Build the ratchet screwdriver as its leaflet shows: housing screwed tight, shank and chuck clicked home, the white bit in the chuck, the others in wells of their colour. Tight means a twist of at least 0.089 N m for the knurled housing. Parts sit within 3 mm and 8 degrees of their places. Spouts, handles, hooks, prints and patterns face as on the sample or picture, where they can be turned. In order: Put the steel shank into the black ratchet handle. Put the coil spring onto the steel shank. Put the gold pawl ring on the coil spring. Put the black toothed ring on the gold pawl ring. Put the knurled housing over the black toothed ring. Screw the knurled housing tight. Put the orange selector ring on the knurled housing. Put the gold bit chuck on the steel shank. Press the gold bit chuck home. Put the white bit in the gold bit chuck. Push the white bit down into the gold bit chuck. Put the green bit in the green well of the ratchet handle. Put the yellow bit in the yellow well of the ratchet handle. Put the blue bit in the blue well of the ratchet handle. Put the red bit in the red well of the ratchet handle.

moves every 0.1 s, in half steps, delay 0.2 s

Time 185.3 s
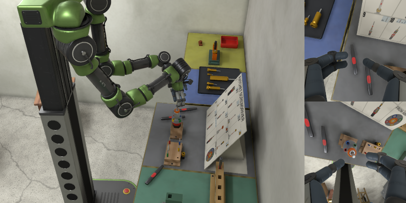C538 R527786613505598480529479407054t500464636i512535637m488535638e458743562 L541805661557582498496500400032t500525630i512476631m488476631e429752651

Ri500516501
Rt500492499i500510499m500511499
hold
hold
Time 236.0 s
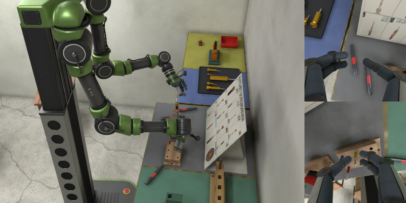C538 R529822571487598512461506408019t500483645i512518647m488518646e445750542 L541805661557582498496500400032t500525630i512476631m488476631e429752651

Ri500499500
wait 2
Rt500503501m500497501
hold
Rt500504500
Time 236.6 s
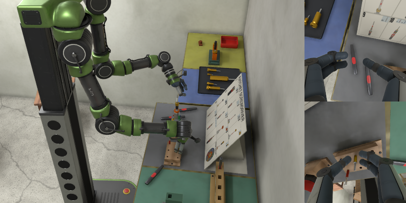C538 R529824571487598512461506408018t500482645i512517646m488517646e445749542 L541805661557582498496500400032t500525630i512476631m488476631e429752651

Rt500505499m500496499
Rt500506499m500495499
Rt500505499m500495499
Rt500504499m500496499
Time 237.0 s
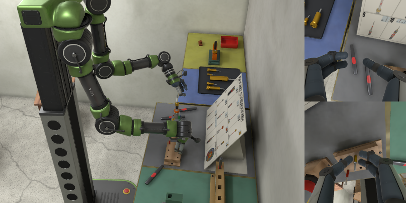C538 R529824571487598512461506408011t500487646i512517646m488513647e445749542 L541805661557582498496500400032t500525630i512476631m488476631e429752651

Rm500495499
Rt500503500
Rt500504499
Rm500495498
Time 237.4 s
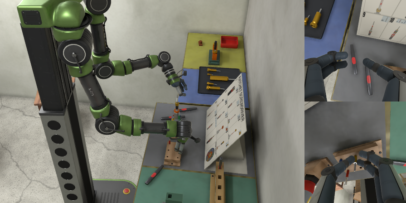C538 R529824571487598512461506408005t500491645i512517646m488509646e445749542 L541805661557582498496500400032t500525630i512476631m488476631e429752651

Rt500505499
Rt500505499m500494498
Rm500494497
R498498501
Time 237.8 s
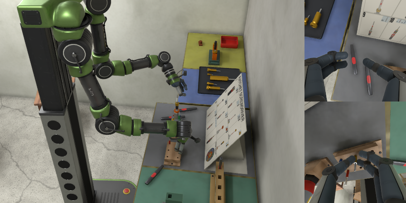C538 R529824571487598512461506408004t500492645i512517646m488509646e445749542 L541805661557582498496500400032t500525630i512476631m488476631e429752651

R498494501
R498486501
R497474499
R497466499
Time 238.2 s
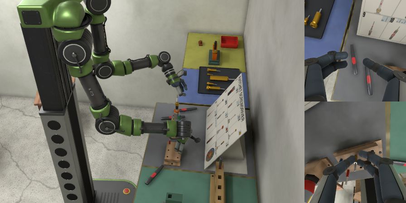C538 R529824571487598512461506408003t500493646i512517646m488509646e445749542 L541805661557582498496500400032t500525630i512476631m488476631e429752651

R497462499
R496464499
R497474499
hold
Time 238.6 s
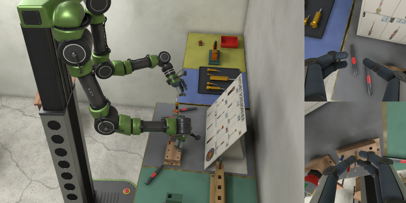C538 R529819571487598512461506408003t500493646i512517646m488509646e444750542 L541805661557582498496500400032t500525630i512476631m488476631e429752651

hold
hold
R498498501
hold
R498498501499498498500
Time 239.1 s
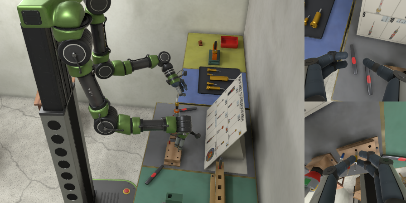C538 R529816571487598512461506408003t500493646i512517646m488509646e444750542 L541805661557582498496500400032t500525630i512476631m488476631e429752651

R496496501495490491500
R497494503490478482500
R494492506483462472500
R492488507476450464500
R492486507469438455500
R490486507468432451500
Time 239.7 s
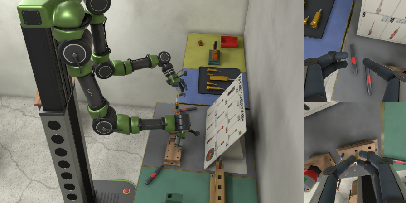C538 R529816571493600507470505405003t500493646i512517646m488509646e442750543 L541805661557582498496500400032t500525630i512476631m488476631e429752651

R492486507467430450500
R490486509467428450500
R492486509465428450500
R493484511465426450500
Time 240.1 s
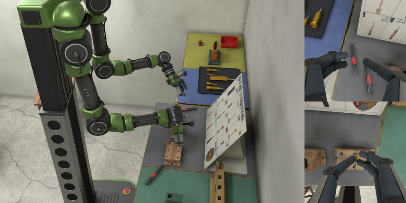C538 R528814572518598492504491400003t500493646i512517646m488509646e434751543 L541805661557582498496500400032t500525630i512476631m488476631e429752651

R495482512464426453500
R498480513463424455500
R500480515463424457500
R504478518462422460500
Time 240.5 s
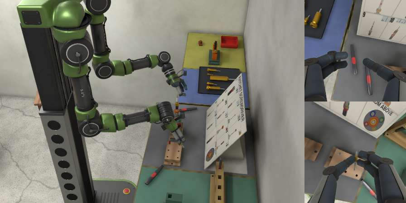C538 R528812573548587488536468412003t500493646i512517646m488509646e425752541 L541805661557582498496500400032t500525630i512476631m488476631e429752651

R504478520461422462500
R507476521459422463500
R509474522459422465500
R510472524458422467500
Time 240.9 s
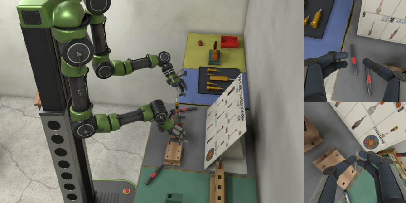C538 R529808576569572496557442442003t500493646i512517646m488509646e419751539 L541805661557582498496500400032t500525630i512476631m488476631e429752651

R510472524456420468500
R510472524457420470500
R508474525455420470500
R505474523455422472500
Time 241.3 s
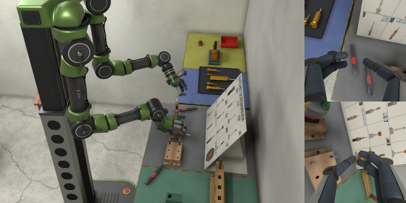C538 R531804580580559514560422483003t500493646i512517646m488509646e417751538 L541805661557582498496500400032t500525630i512476631m488476631e429752651

R502476525452422475500
R497478524453422477500
R493480523452420480500
R486482523450420482500
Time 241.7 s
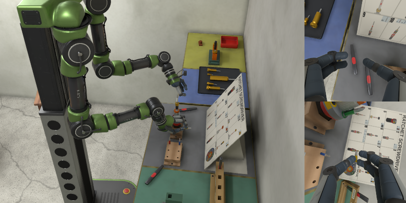C538 R533800584578552535546415526003t500493646i512517646m488509646e417751538 L541805661557582498496500400032t500525630i512476631m488476631e429752651

R482484523447422485500
R478486524445422486500
R476486524446424488500
R474488523444424490500
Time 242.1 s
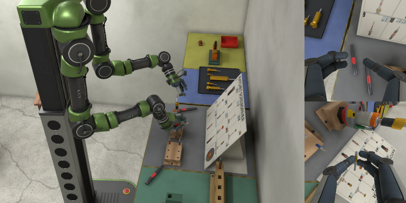C538 R531797589565557551518424562003t500493646i512517646m488509646e418751538 L541805661557582498496500400032t500525630i512476631m488476631e429752651

R472490524444424490500
R470490524443424491500
R468490525443422491500
R469490527443422491500
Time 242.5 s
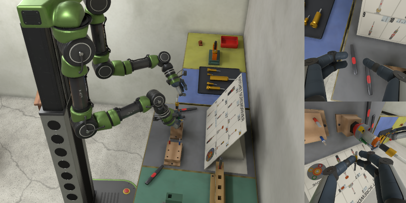C538 R527795593546570555483446582003t500493646i512517646m488509646e421751539 L541805661557582498496500400032t500525630i512476631m488476631e429752651

R469490527444422490500
R469492527444424490500
R469492527444424490500
R469492527444424490500
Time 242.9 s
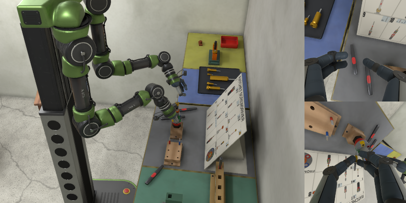C538 R522794597528584547446474580003t500493646i512517646m488509646e424752540 L541805661557582498496500400032t500525630i512476631m488476631e429752651

R469492527444426490500
R472492526449432491500
R485496526460446494500
R502500525472462496500
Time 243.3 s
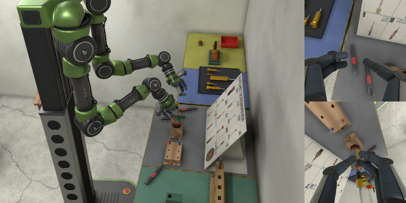C538 R517794601517594528417498555003t500493646i512517646m488509646e426752541 L541805661557582498496500400032t500525630i512476631m488476631e429752651

R520506529484478497500
R533510531
R532514528
R525516519
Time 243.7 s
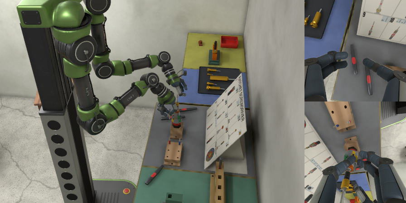C538 R516794604514598514406509532003t500493646i512517646m488509646e429752544 L541805661557582498496500400032t500525630i512476631m488476631e429752651

R514512510
hold
hold
R499498498500500500500
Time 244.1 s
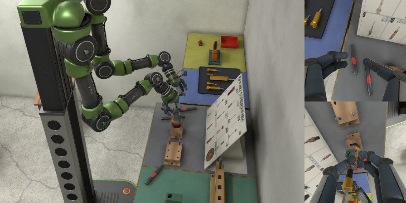C538 R521796608514598513405510530003t500493646i512517646m488509646e433751548 L541805661557582498496500400032t500525630i512476631m488476631e429752651

hold
hold
R498502501
R500506500
R497510499
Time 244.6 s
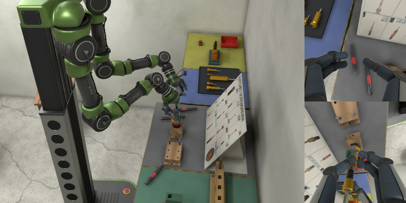C538 R522796608514598513405510530003t500493646i512517646m488509646e433751548 L541805661557582498496500400032t500525630i512476631m488476631e429752651

R499510498
R497508499
hold
hold
